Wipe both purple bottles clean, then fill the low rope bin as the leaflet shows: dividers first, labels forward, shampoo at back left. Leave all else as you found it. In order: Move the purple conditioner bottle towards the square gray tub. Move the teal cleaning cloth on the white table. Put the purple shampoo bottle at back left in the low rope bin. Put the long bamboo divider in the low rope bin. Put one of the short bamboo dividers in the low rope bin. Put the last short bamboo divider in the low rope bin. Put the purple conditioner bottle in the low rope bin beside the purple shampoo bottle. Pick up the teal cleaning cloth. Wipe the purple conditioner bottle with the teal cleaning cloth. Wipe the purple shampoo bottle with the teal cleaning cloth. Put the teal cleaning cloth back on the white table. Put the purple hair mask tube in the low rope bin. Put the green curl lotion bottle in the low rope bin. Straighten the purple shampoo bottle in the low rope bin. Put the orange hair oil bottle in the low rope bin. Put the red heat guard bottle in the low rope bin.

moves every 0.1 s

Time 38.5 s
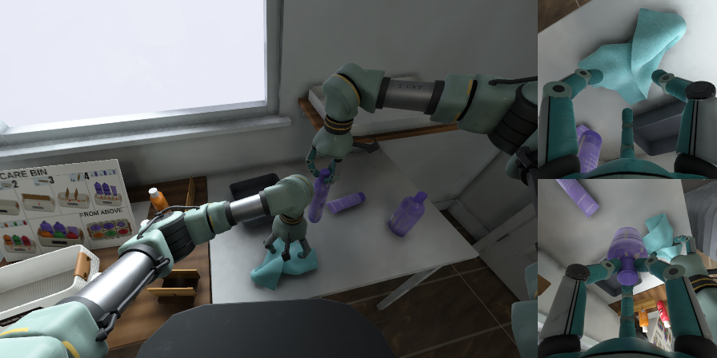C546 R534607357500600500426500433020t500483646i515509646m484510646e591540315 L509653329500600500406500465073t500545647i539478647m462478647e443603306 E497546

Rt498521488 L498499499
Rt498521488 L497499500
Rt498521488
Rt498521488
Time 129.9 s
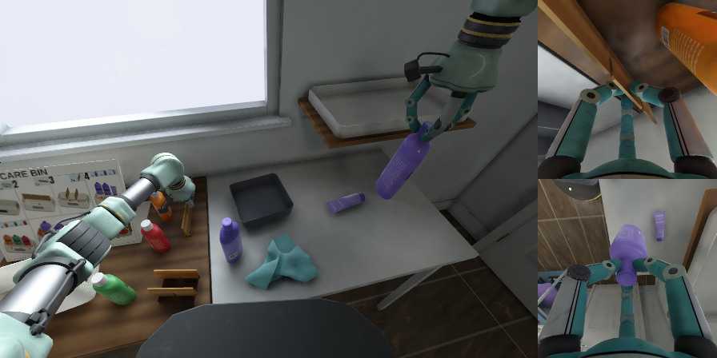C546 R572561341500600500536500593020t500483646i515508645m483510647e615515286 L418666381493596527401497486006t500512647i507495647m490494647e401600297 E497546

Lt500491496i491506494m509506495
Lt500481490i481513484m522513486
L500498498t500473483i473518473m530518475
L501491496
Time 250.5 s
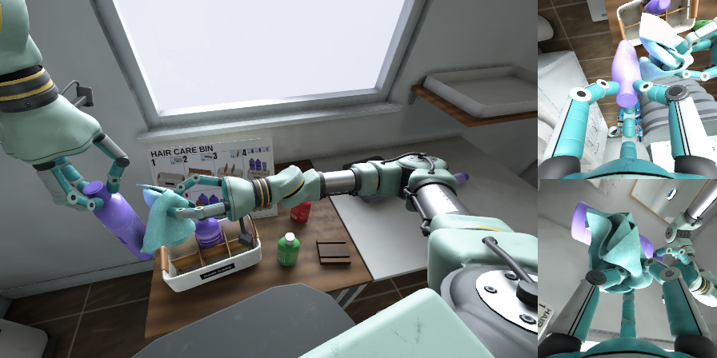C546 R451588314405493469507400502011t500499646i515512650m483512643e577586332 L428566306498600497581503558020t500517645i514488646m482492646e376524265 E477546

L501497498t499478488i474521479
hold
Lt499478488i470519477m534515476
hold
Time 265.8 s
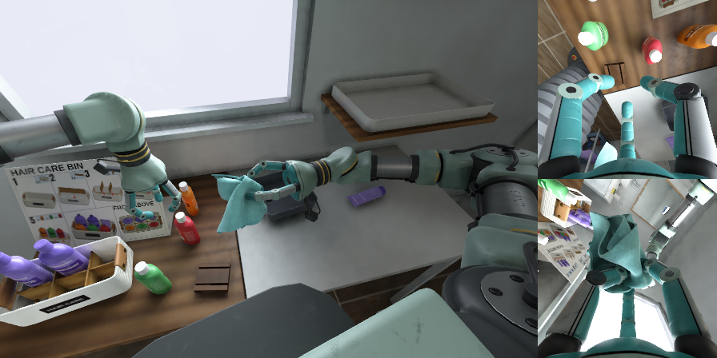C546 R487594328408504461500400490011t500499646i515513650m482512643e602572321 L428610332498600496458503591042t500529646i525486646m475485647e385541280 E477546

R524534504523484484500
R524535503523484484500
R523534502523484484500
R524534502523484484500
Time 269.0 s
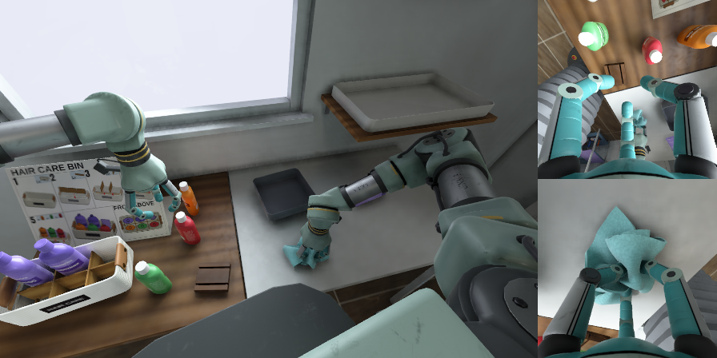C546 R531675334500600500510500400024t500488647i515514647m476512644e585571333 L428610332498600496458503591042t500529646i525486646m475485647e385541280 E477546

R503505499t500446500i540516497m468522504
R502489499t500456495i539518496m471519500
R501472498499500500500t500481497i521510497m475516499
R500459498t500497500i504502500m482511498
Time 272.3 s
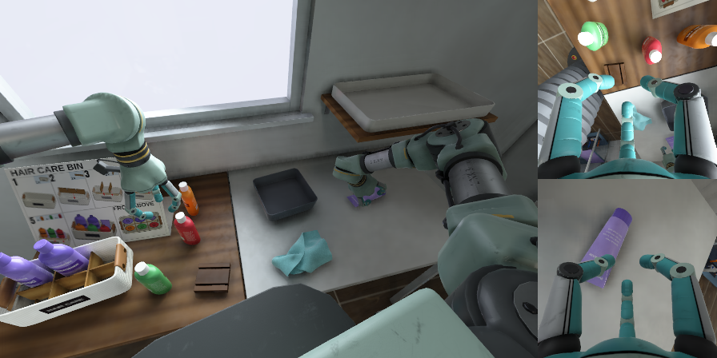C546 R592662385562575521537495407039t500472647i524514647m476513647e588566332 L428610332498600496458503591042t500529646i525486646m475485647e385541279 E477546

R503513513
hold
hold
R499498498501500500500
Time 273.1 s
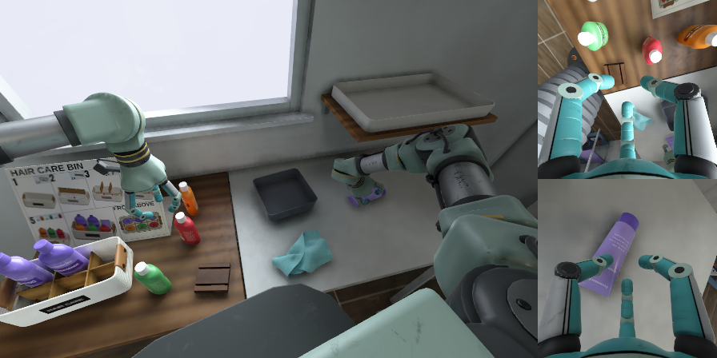C546 R593664387563574523538496408038t500466648i520512647m479511647e585569333 L428610332498600496458503591042t500529646i525486646m475485647e385541279 E477546

Rt500476502i491495500m509495500
Rt500476500
Rt500480499
Rt500484498
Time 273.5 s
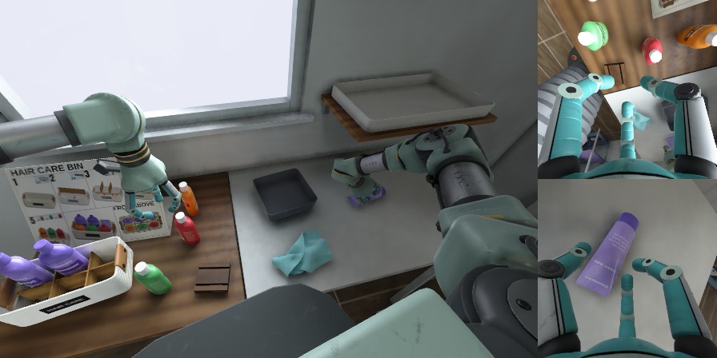C546 R593664387563574523538496408048t500436648i514508647m486508647e585569333 L428610332498600496458503591042t500529646i525486646m475485647e385541279 E477546

Rt500488499
Rt500491499
Rt500492500i500499500m501500500
Rt500494500
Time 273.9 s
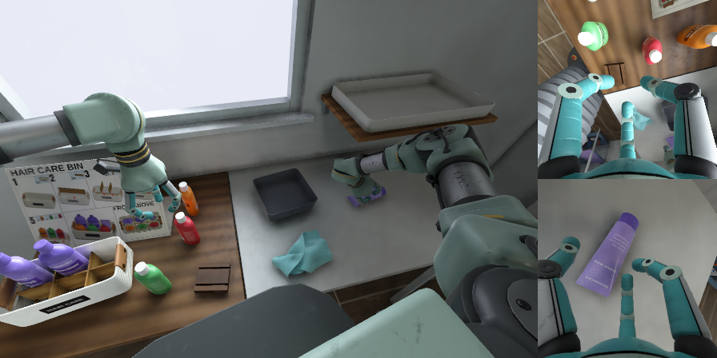C546 R593664387563574523538496408056t500424647i514508647m486508647e585569333 L428610332498600496458503591042t500529646i525486646m475485647e385541279 E477546

Rt500497500
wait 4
R500497498
hold
hold
hold
R507508500499500500500
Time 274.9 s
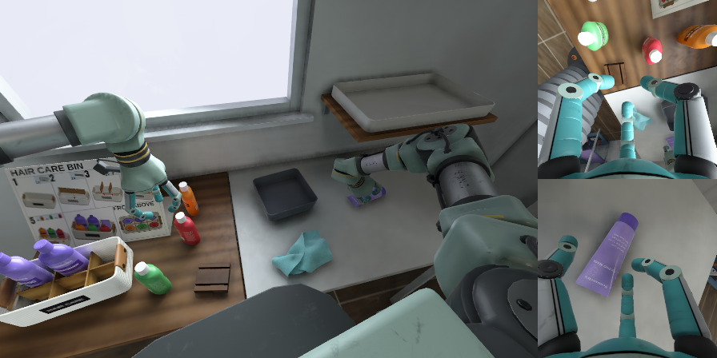C546 R593664387563574523538496408056t500422647i514507647m487508647e585569333 L428610332498600496458503591042t500529646i525486646m475485647e385541279 E477546

R515517501498501499500
R519523502497501499500
R517521503
R514517504
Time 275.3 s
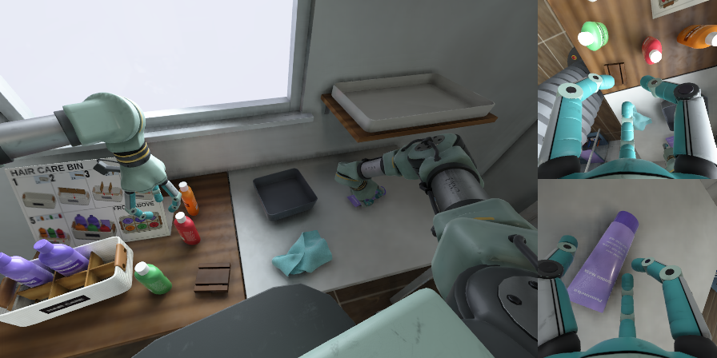C546 R598671388564575520537493407056t500422647i514507647m487508647e583575333 L428610332498600496458503591042t500529646i525486646m475485647e385541279 E477546

R511513503
R507507502
hold
hold
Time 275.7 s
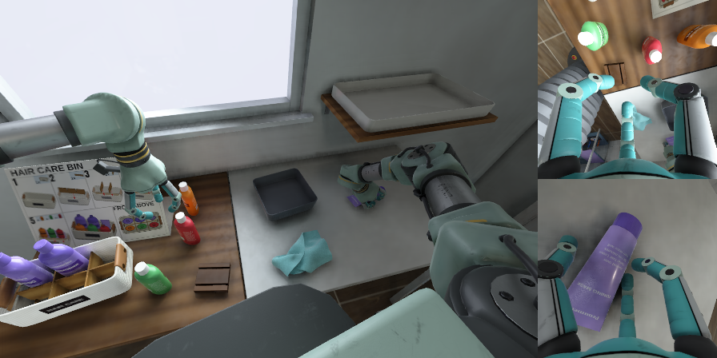C546 R602675390564575520537493407056t500422647i514507647m487508647e581579332 L428610332498600496458503591042t500529646i525486646m475485647e385541279 E477546

hold
Rt500510500
Rt500522504
Rt500529504
Rt500528501
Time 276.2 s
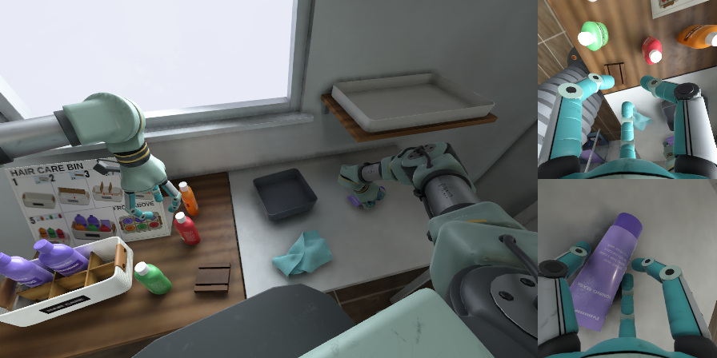C546 R602675390563575520537493407043t500442651i514507647m487508647e581579332 L428610332498600496458503591042t500529646i525486646m475485647e385541279 E477546

Rt500521499
Rt500520496m500498499
Rt500522495i500496498m500494497
Rt500525494i500492497m501489496
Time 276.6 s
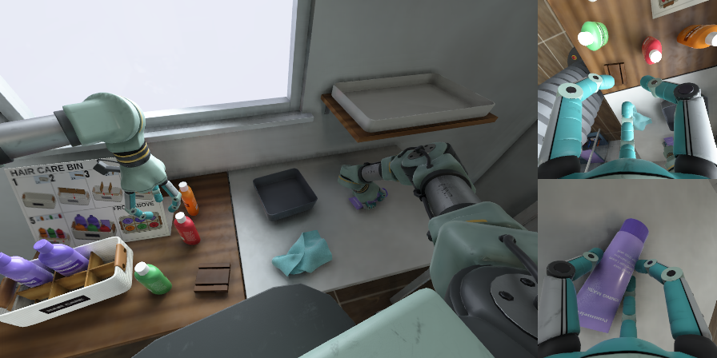C546 R602675390563575520537493407039t500456649i513513648m485514648e581579332 L428610332498600496458503591042t500529646i525486646m475485647e385541279 E477546

Rt500527493i500487496m503484495
Rt500528492i499485495m507482493
Ri496483495m508481493
hold
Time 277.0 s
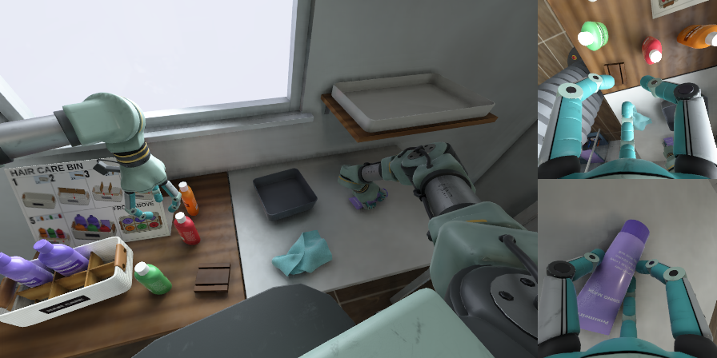C546 R602675390564575520537493407038t500458649i513514647m486513647e581579332 L428610332498600496458503591042t500529646i525486646m475485647e385541279 E477546

hold
hold
hold
R499497498
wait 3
R497494497
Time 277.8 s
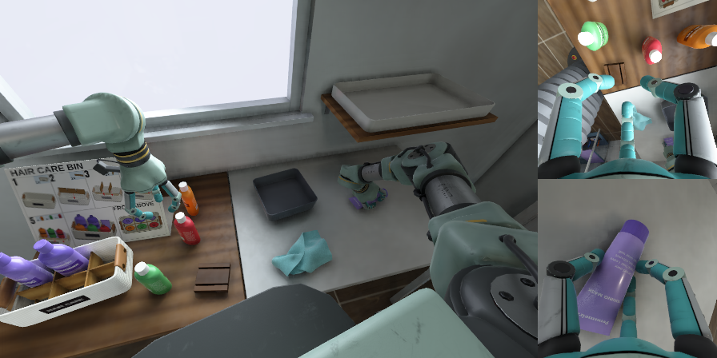C546 R602675390564575520537493407038t500458649i513513647m486513647e581579332 L427610332498600496458503591042t500529646i525486646m475485647e385541279 E477546

R494490496500501500500
R488484494
R484479493
R478473492
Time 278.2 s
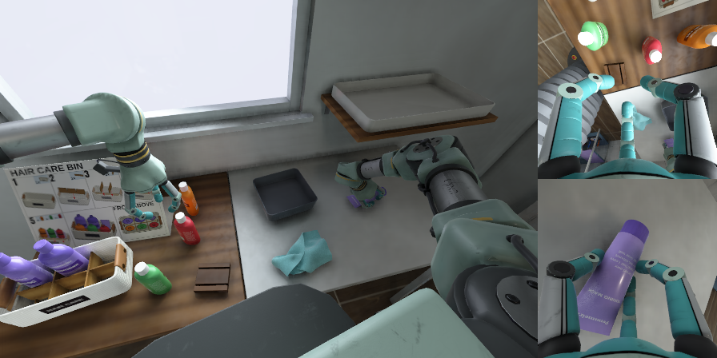C546 R597670388564575519536493407038t500458649i513513647m486513647e582576333 L427610332498600496458503591042t500529646i525486646m475485647e384541279 E477546

R477470491
R483477493
hold
R498496498
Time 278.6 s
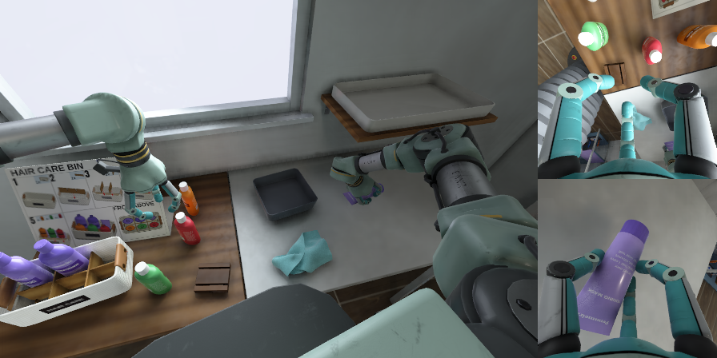C546 R592664387564575519536493407038t500458649i513513647m486513647e584569334 L428610332498600496458503591042t500529646i525486646m475485647e385541279 E477546

hold
hold
hold
hold
R479493488498499506500 L504485493500514500500
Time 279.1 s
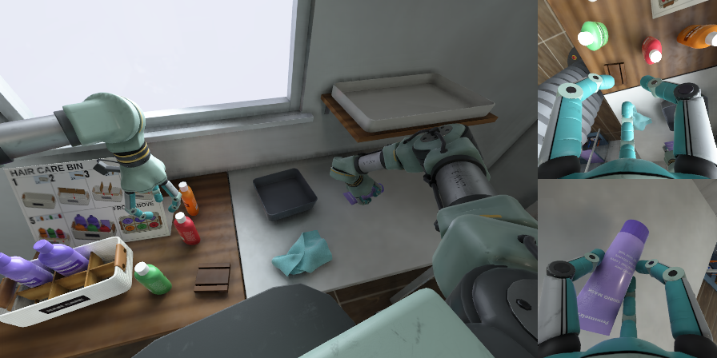C546 R592664387564575519536493407038t500458649i513513647m486513647e583570334 L428610332498600496458503591042t500529646i525486646m475485647e385541279 E477546

R459489478496499512500e505485500 L508471487499528500500
R445486470494499516500e506482500 L511465483499538500500
R444486468493499517500e503486501 L512469481499540500500
R444486468492499517500 L512477481498540500500
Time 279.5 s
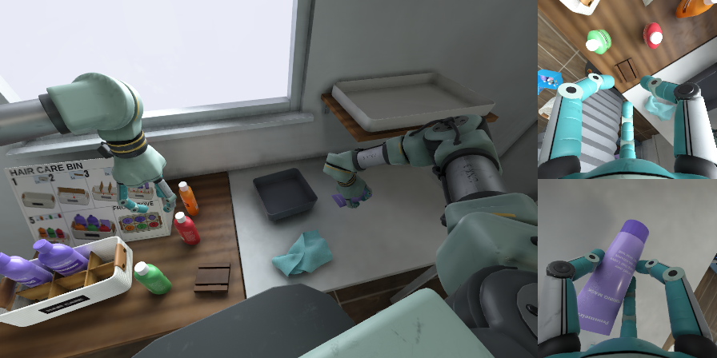C546 R575660378550585515539493408038t500458649i513513647m486513647e586564333 L431599327496600496497504600042t500529646i525486646m475485647e384536278 E477546

R443486469492499518500 L513483481498540500500
R443487469493499518500 L513491481498540499500
R443487469493499518500 L514497480498541499500
R443487469493499517500 L514504479498540500500
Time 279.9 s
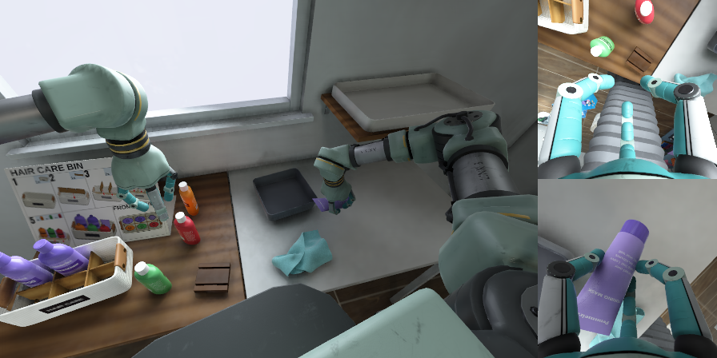C546 R555657367530595508542494409038t500458649i513513647m486513647e588561333 L436596321495600496546506589042t500529646i525486646m475485647e384537279 E477546

R443487468492499517500 L514510479497540500500
R443487468492499517500 L515519478497540500500
R443487469492499518500 L515524479497538500500
R443487469493499518500 L511519485498526500500
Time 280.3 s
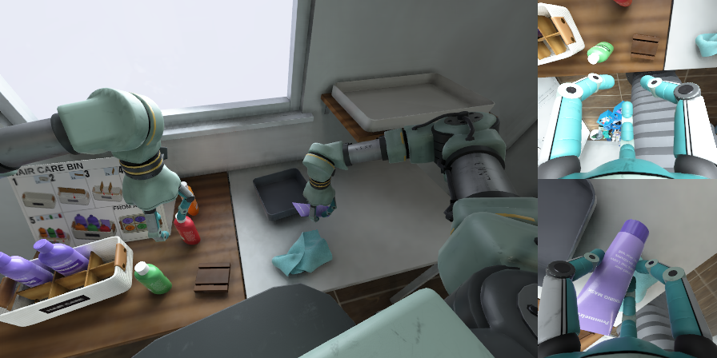C546 R534653356510600499544494410038t500458649i513513647m486513647e587562333 L442602314492600496582509556042t500529646i525486646m475485647e385545281 E477546

R443488469493499518500 L505509492499513500500
R444488469493499517500e488508505
R444488469493499517500e487510505
R444488469493499517500e485513505
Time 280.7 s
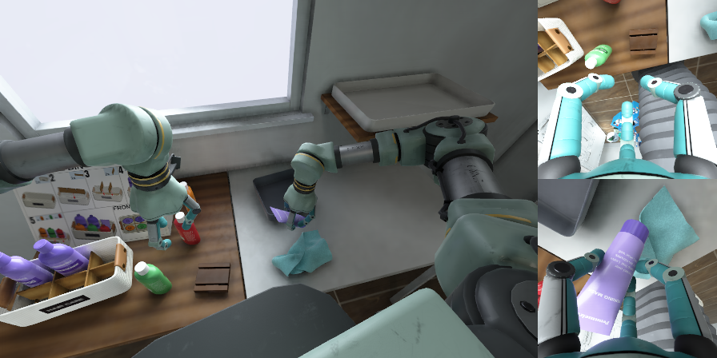C546 R513649345488599490547496412038t500458649i513513647m486513647e583565334 L443604312491600496588509546042t500529646i525486646m475485647e386548281 E477546

R444488469493499518500e486515504
R444488469493499518500
R444488469493499518500
R443489469493499517500
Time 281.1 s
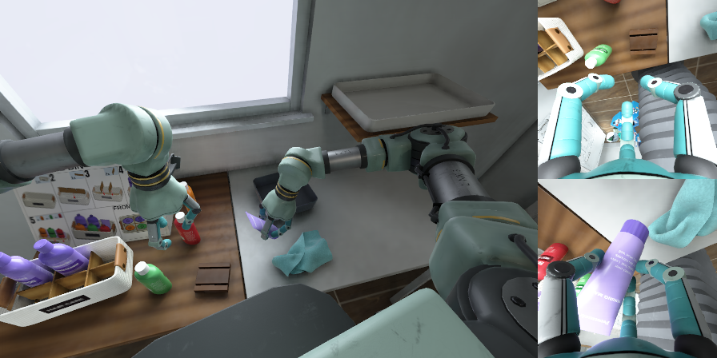C546 R492645334468593481548499412038t500458649i514513647m486513647e578571336 L443604312492600496588509546042t500529646i525486646m475485647e386548282 E477546

R443489469493499517500
R443489469493499517500
R444489469493499518500
R444489469493499518500e472525500
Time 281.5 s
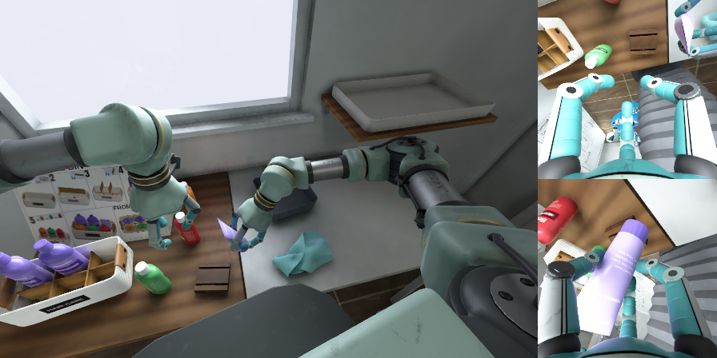C546 R471642323450582473550501413038t500458649i514513647m486513647e570580337 L443604312492600496588509546042t500529646i525486646m475485647e386548282 E477546

R444489469493499518500
R443489469493499518500
R447489471493499517500
R463492479
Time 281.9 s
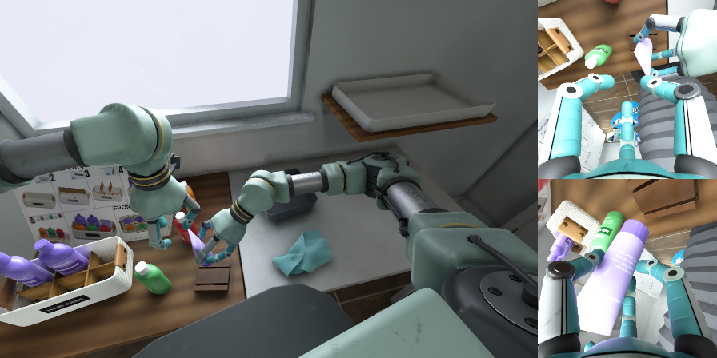C546 R451638313434567465550504414038t500458649i514513647m486513647e559590336 L443604312492600496588509546042t500529646i525486646m475485647e386548282 E477546

R483495490498500506500
hold
R501499499
hold
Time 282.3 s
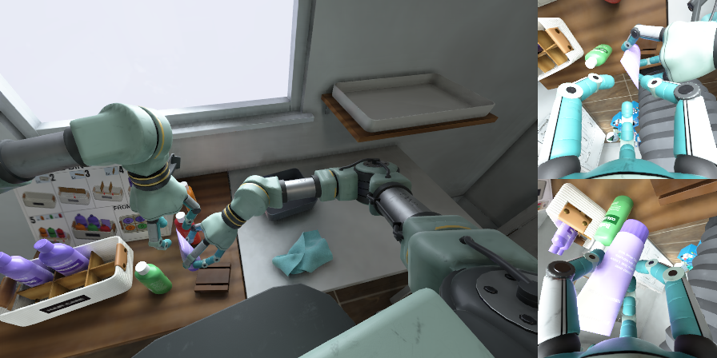C546 R446637310431562463550505414038t500458649i514513647m486513647e557593335 L443604312492600496588509546042t500529646i525486646m475485647e387548282 E477546

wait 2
R500499498
R501500498
hold
R501499499
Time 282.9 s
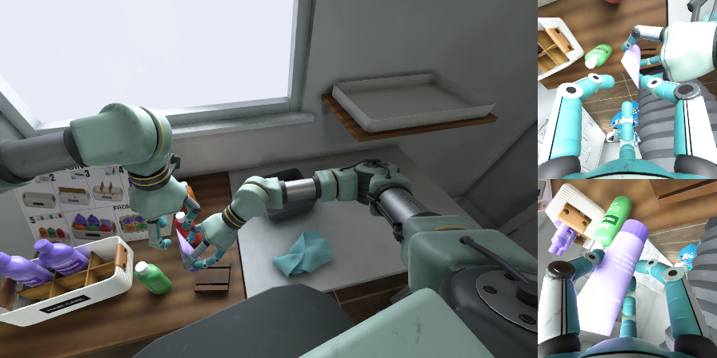C546 R447638310431562464550505414038t500458649i514513647m486513647e557593335 L443604312492600496588509546042t500529646i525486646m475485647e386548282 E477546

hold
hold
L501509498501498499500t500496500i496502500m504503500
L502520498502496499500
L502526497502496499500t500496500m504503500
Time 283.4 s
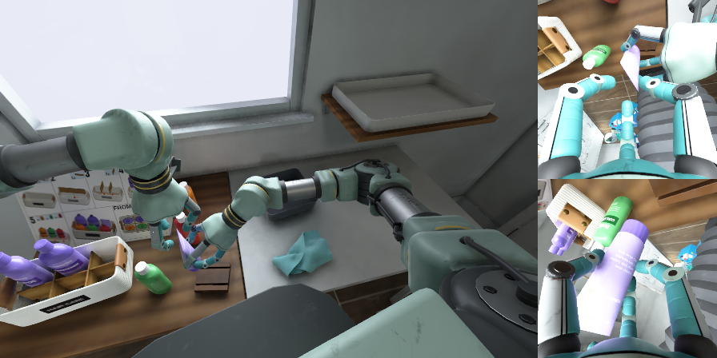C546 R446638310431562464550505414038t500458649i514513647m486513647e557593335 L443607312493600496587508548036t500526646i523487646m477487647e386551281 E477546

L501525497502497500500m503502499
L500523497t500492497i490506496m511506495
L499520498t500498499i498501499m503502499
L499513498t500494498i492504497m508505497
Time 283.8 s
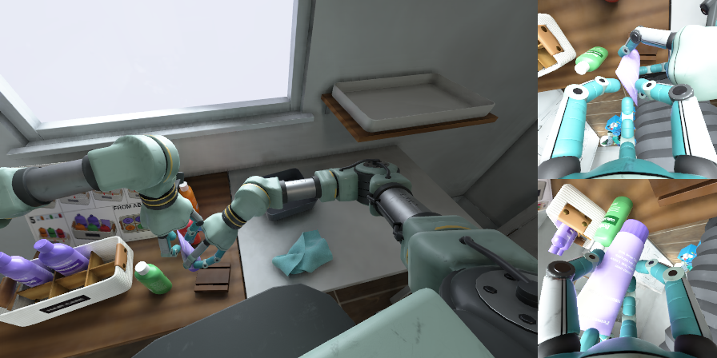C546 R446638310431562464550505414038t500458649i514513647m486513647e557593335 L443616312493600498586508550022t500520645i517491644m485491644e386558281 E477546

Lt500501501i501499501m499499501
Lt500497499i495503498m504502498
L500499499t500504502i505497503m494496503
hold
